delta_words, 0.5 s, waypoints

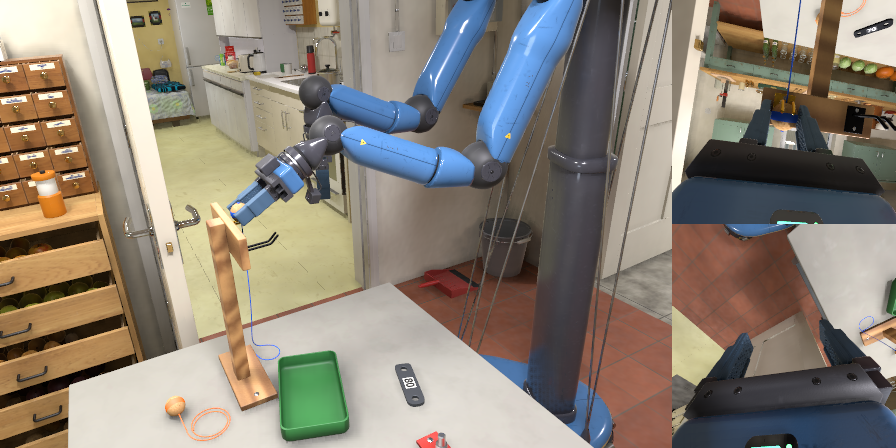R -57 392 1138, 0 100 0, 6 0 -100, 94. L -201 333 851, -77 50 -39, 45 0 -89, 37. Base. Camera 652, -3 40 92, 100 7 0

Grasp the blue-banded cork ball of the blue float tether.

R right 0 L right 2 up 12 tipaway 0 close 8 B500500500
